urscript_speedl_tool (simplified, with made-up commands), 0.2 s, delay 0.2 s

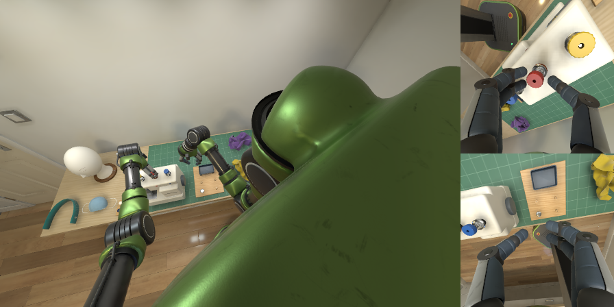R -203 737 400, 0 100 0, 99 0 12, 28, tips 0 -23 146, 12 22 147, -12 22 147. L -440 790 360, 19 97 -14, -77 24 59, 33, tips 0 26 145, 12 -24 147, -12 -24 146. Base. Camera 1832, 0 85 53, 100 0 0

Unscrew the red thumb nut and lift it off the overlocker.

right: speedl(in_tool([0.000, 0.000, 0.000, 0.00, 0.00, 0.00]), a=5)
right: rq_move(198)
right: set_thumb([0.000, 0.000, 0.000])
right: set_index([0.000, 0.000, 0.000])
right: set_middle([0.000, 0.000, 0.000])
left: speedl(in_tool([-0.002, -0.008, -0.005, 0.04, -0.03, -0.04]), a=5)
left: rq_move(203)
left: set_thumb([0.000, -0.033, 0.000])
left: set_index([0.000, 0.023, 0.000])
left: set_middle([0.000, 0.030, 0.000])
set_base([0.000, 0.000, 0.00])
